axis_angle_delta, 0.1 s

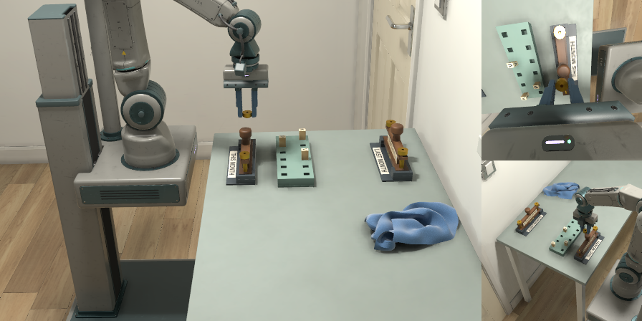R 343 -88 929, -1 -1 -100, -100 3 1, 25. Camera 405 -1619 1594, -5 88 -47, 100 3 -4

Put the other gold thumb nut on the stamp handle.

position: -0.9 3.4 0.4; rotation: 0.03 0.00 1.00 23.5; gripper: 1.5
